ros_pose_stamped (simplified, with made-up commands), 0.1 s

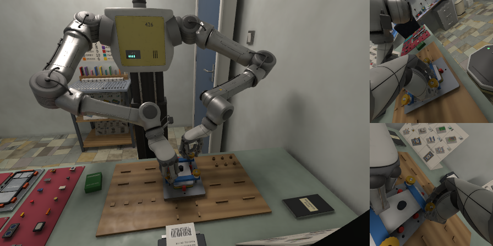R 576 86 77, -1 0 -100, 91 42 -1, 22, tips 15 30 135, 26 66 136, 6 69 136, -11 44 68. L 466 188 77, 1 0 -100, -6 100 0, 22, tips 15 -32 134, 26 -70 135, 6 -69 135, -11 -44 68. Base. Camera 1088 63 544, -88 14 -45, 15 99 1
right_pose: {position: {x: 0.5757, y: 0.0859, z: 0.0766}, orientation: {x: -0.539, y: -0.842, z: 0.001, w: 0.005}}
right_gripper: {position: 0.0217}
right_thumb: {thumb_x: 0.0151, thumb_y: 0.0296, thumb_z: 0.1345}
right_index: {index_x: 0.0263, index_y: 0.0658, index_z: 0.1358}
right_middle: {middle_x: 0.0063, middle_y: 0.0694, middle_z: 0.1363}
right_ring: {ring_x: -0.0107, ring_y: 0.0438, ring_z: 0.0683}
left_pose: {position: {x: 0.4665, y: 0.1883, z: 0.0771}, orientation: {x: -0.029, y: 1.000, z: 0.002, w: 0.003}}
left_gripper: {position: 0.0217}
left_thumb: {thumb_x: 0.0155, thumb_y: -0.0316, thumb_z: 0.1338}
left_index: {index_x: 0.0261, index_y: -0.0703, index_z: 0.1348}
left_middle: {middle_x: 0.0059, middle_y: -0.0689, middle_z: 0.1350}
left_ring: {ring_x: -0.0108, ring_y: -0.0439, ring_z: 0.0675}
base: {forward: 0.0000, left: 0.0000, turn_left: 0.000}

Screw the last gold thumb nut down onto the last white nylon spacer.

right_pose: {position: {x: 0.5753, y: 0.0845, z: 0.0770}, orientation: {x: -0.431, y: -0.902, z: 0.002, w: 0.000}}
right_gripper: {position: 0.0223}
right_thumb: {thumb_x: 0.0153, thumb_y: 0.0288, thumb_z: 0.1342}
right_index: {index_x: 0.0257, index_y: 0.0649, index_z: 0.1358}
right_middle: {middle_x: 0.0062, middle_y: 0.0693, middle_z: 0.1358}
right_ring: {ring_x: -0.0107, ring_y: 0.0439, ring_z: 0.0694}
left_pose: {position: {x: 0.4655, y: 0.1867, z: 0.0774}, orientation: {x: -0.150, y: 0.989, z: 0.001, w: -0.002}}
left_gripper: {position: 0.0220}
left_thumb: {thumb_x: 0.0156, thumb_y: -0.0307, thumb_z: 0.1338}
left_index: {index_x: 0.0260, index_y: -0.0689, index_z: 0.1340}
left_middle: {middle_x: 0.0057, middle_y: -0.0683, middle_z: 0.1349}
left_ring: {ring_x: -0.0108, ring_y: -0.0439, ring_z: 0.0686}
